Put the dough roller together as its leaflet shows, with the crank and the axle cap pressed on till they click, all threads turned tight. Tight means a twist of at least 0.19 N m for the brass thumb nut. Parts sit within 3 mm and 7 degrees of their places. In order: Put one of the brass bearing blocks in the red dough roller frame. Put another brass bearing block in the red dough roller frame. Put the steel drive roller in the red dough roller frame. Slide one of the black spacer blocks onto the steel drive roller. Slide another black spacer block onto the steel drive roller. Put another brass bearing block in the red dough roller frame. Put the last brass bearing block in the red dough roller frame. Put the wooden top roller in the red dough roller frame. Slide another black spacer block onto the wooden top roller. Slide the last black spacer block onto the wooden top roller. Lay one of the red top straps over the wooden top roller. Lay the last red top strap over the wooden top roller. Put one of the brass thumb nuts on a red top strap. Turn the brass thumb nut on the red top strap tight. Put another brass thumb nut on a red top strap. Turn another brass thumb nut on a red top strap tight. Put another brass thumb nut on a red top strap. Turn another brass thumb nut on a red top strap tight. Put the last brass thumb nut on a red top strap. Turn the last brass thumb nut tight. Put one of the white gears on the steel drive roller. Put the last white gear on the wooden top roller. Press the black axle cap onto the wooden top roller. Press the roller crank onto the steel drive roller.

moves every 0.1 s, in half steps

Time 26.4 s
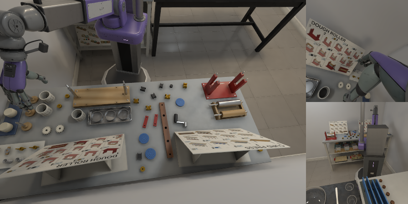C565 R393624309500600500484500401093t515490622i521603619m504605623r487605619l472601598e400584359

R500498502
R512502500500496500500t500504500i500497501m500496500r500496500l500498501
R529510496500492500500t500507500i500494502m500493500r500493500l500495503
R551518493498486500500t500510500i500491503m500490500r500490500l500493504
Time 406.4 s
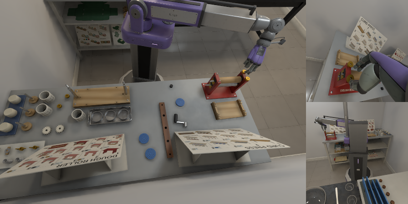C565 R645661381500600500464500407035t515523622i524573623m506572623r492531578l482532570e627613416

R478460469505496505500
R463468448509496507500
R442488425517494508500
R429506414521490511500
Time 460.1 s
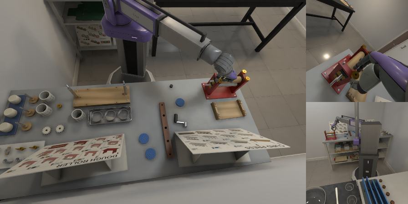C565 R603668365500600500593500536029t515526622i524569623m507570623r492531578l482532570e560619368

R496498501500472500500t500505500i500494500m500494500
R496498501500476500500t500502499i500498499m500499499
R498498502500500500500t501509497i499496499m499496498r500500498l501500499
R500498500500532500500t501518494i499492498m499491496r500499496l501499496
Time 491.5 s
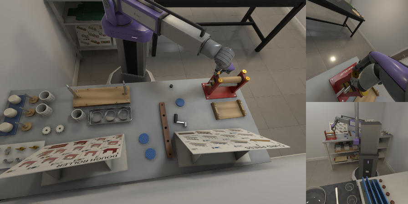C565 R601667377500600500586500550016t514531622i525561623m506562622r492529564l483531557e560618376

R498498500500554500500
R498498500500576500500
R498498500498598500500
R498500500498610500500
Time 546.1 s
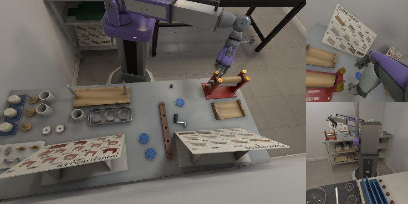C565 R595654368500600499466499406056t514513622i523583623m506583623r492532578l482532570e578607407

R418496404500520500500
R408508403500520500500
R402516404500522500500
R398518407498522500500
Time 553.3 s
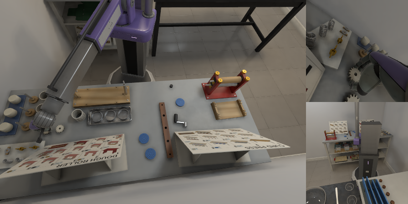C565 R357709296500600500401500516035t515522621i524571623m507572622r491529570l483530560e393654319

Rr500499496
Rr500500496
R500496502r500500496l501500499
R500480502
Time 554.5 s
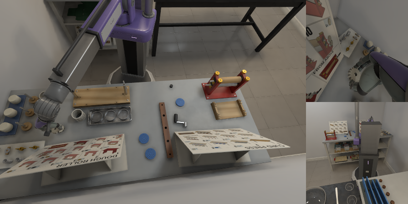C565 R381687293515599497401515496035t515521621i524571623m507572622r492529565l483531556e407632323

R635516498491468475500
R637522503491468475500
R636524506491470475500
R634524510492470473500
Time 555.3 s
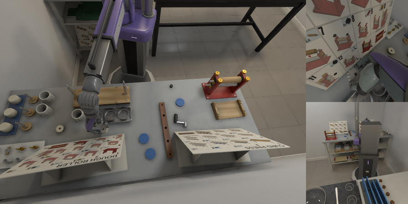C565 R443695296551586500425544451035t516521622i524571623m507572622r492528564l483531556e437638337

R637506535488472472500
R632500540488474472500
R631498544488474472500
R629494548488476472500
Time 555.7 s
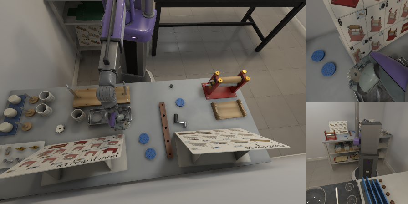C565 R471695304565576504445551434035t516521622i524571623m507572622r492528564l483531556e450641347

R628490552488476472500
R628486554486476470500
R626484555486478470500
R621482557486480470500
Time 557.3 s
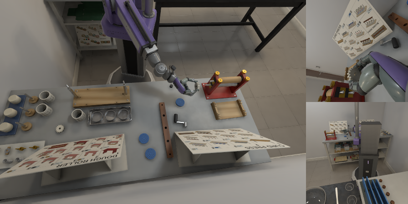C565 R569677359599502514512537408035t516521622i524571623m507571622r492528564l483531556e501659396

R538582564
R541576542503502496500
R555546528
R556520516
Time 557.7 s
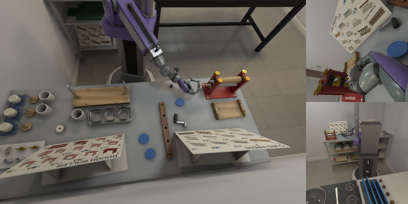C565 R578689366599498512512538408035t516521622i524571623m507571622r492528564l483531556e510672404

R543508510500500502500
R523502507
hold
hold
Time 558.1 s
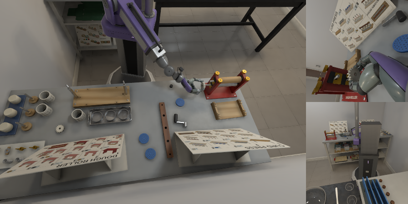C565 R584691368599499512511538408035t516521622i524571623m507571622r492528564l483531556e515673405

R498498500
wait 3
R496498499
hold
hold
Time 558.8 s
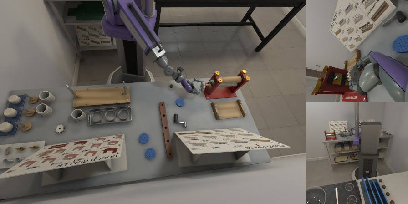C565 R584691367599499512511538408035t516521622i524571623m507571622r492528564l483531556e515673405

Rt501517495m500494499
hold
hold
R505498507506500501500t501511498i499492499m499496499
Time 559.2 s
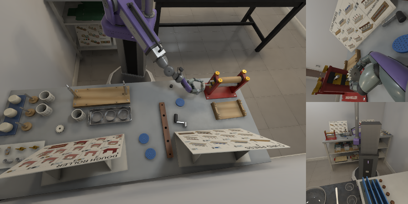C565 R584691367599499512511538408035t515522621i524571623m507572623r492528564l483531556e515673405

R513498510512502502500
R515498510
R510498503m500496499
R508498501
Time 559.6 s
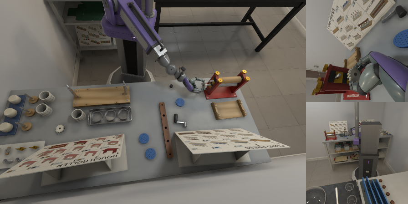C565 R587691369599500511510543410036t515521622i524571623m506572623r492528564l483531556e517672406

R506496501
R506496503
R506498503
hold
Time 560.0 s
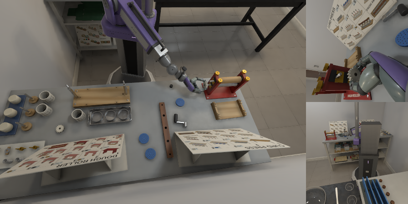C565 R588691369599500511510543410036t515521622i524571623m506572623r492528564l483531556e519672406

hold
hold
R516498502
R532498504
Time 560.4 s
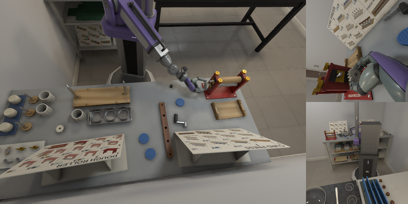C565 R591691369599500511510543410036t514521622i524571623m506572623r492528564l483531556e520672406

R536498505
R525498505
R514498504t503512497
hold
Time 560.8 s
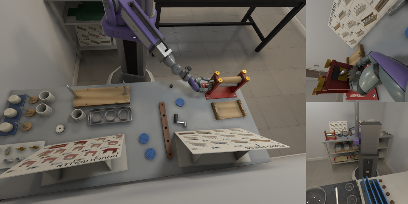C565 R595691370599499511510543410035t515521621i524571623m506572623r492528564l483531556e525672406

Rt503513497m500495499
Rt503514496i499490498m500494498
Rt502512497i499491498m500495498
Rt501506499i499496499m500498499r500500499
R500496500t499500500i500501500m500500501r500500501l500500501
Rt500499500m500501500r499500500l500500499
Ri500501500m500501500r500500499l500500499
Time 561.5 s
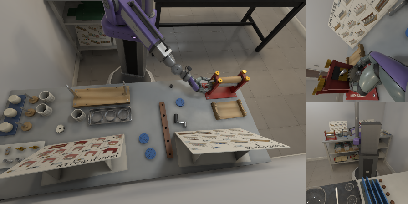C565 R596690370599500511510543410038t514520622i523573623m506573623r492528565l483531556e525672406

R498498502t501499500m500501500r500500499l501500500
R496498501i500501500m500501500l500500501
Rt500495500i500505500m500505500r500500501
R494498499t500492500i500510500m500508500r500501506l500499505
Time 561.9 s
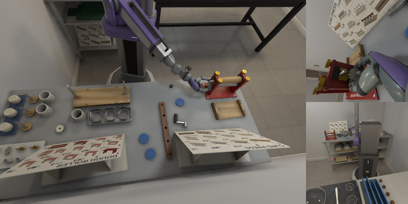C565 R595690370599500511510543410042t515518622i523575623m506576623r492528565l483531556e525672407

R492500499t500494500l500500507
R486500498r500500506l499501510
R478498497i500501500r499502507l499502508
R468498496r499502505l500501505
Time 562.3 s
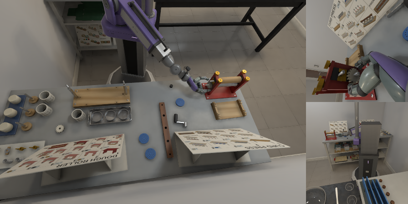C565 R593691370599500511510543410055t515513622i523583623m506582623r492529574l482531566e523672406

R464498497r499502504
R466498497r500501502l500501502
R474498496l500501502
R486498498l500501502
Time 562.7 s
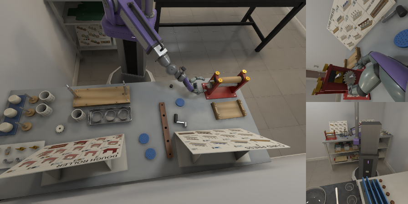C565 R587691369599500511510543410055t515512622i523583623m506582623r491531578l482532569e517672406

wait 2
Rl500500501
R498496498t500499500i500501500m500502500
R490486485498496500500l500500501
R478476469494492501500
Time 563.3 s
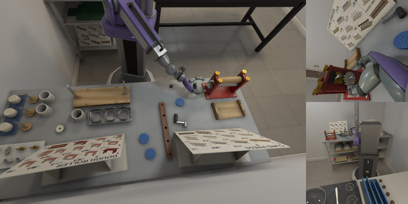C565 R586690368599500512511542410057t515512622i523583623m506584623r491531578l482532570e516671405

R463470448491488505500
R448470436493486509500
R426476423496484516500
R404486418499486524500
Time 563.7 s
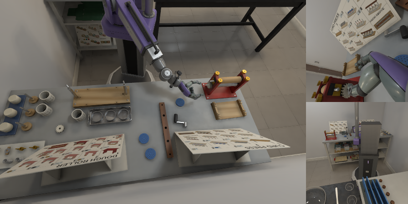C565 R575684356597507522517539410057t515512622i523584623m506584623r491531578l482532570e507665391

R390500420504490533500
R383510426507494537500
R378516429511500538500
R376520433513506538500
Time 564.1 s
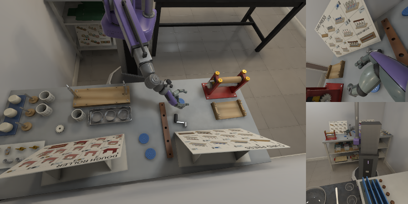C565 R551687340592529527511548413057t515512622i523584623m506584623r491531578l482532570e491656375

R379520437513510538500
R377518437513512538500
R377518437513514536500
R377516439513516536500
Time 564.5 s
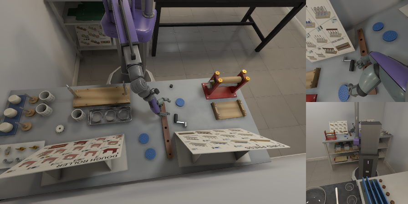C565 R525692327584549524490557418057t515512622i523584623m506584623r491531578l482532570e477650364

R377514441514520534500
R377508441514522534500
R375506443514522532500
R374502447512522532500
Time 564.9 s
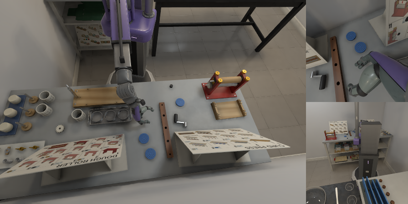C565 R498695314574565518465560428057t515512622i523584623m506584623r491531578l482532570e465644353

R374498450512524530500
R371494454510526530500
R372490458510528530500
R368488464510528532500
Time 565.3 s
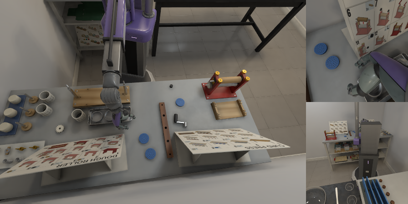C565 R474695306563576512443557440057t515512622i523584623m506584623r491531578l482532570e453639343

R369482468510528530500
R367478472508530529500
R368476478508532529500
R369472484508532529500
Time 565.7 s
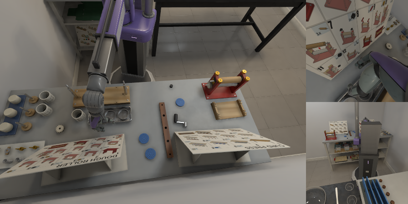C565 R441691299546588505419545462057t515512622i523584623m506584623r491531578l482532570e441634335

R370466488506532527500
R370464492506532527500
R369464496506532529500
R369464500504532529500
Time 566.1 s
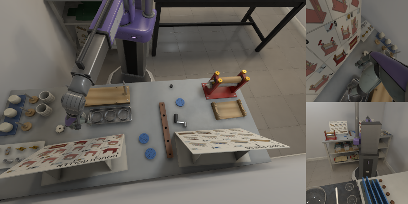C565 R412684297529596501405529486057t515512622i523584623m506584623r491531578l482532570e427628329

R370472506504534529500
R371484511504536529500
R381510512504532529500
R395538512502528527500
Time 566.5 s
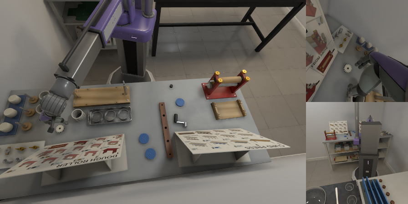C565 R388681299512599499401512508057t515512622i523584623m506584623r491531578l482532570e413629325

R432560511502520518500
R462568509501512510500
R485562506
R495546503
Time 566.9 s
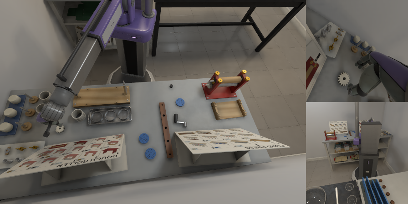C565 R374694301501600500402501521057t515512622i523584623m506584623r491531578l482532570e408642323

R500522502500500502500
R502508502
R502500502
hold
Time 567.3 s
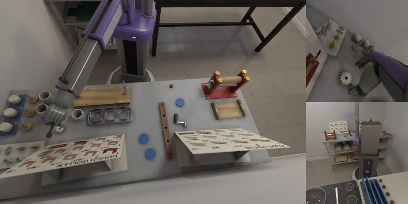C565 R374698301500600500402500522057t515512622i523584623m506584623r491531578l482532570e408645323

hold
hold
hold
R501498504
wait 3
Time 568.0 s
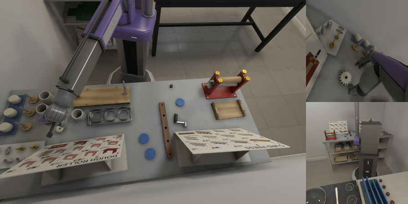C565 R374698301500600500402500521057t515512622i523584623m506584623r491531578l482532570e408645323

R501512494t500502500i500498500m500498500
R502526488t500507500i500496500m500496500r500500499l501500500
R502538488t500499500i500499500m500499500l500500501
R501540494t500502500i500499500m500498500
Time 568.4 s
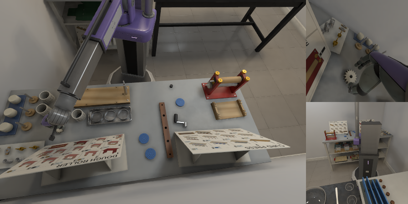C565 R374704299500600500402500521052t515514622i523581623m506582623r491532578l482532570e408649321

R500536500t501513498i500493500m500492499r500499497l501500498
R500524502t500498500i501500500m500500501r500499500l500500501
R500512502t499495501i500502500m500503500r500500501
Rt499493501
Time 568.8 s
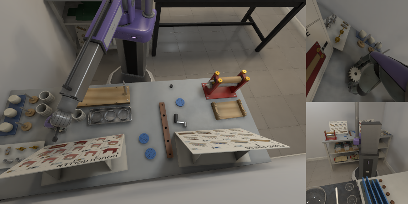C565 R374708299500600500402500521050t515516622i524581623m506581623r491531578l481532570e409654321

hold
Rt500498500
Rt500498500r500500499
Rt500502500i500498500m500497500
Rt500503500i500496500m500495500
hold
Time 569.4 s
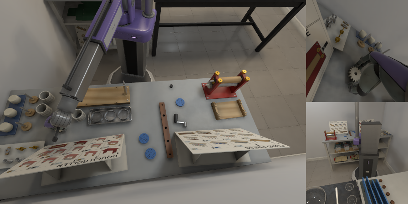C565 R374708299500600500402500521048t515516622i523578623m506578623r491531578l481532571e408654321

Rt500503500i500496500m500495500
Ri500495500m500495500
Ri500494500m500495500
Rt500503500i500494500m500495500
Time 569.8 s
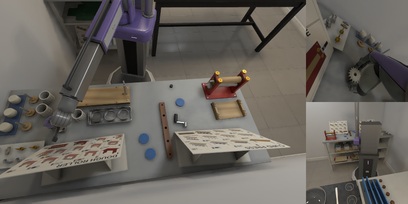C565 R374708299500600500402500521040t515517622i523572623m506572623r491531578l481532571e408654321

Rt500503500i500494500m500495500
Rt500505500i500494500m500495500
Rt500502500i500498500m500499500
R500500502t500509498i500496499m500498499r500499498l501500499
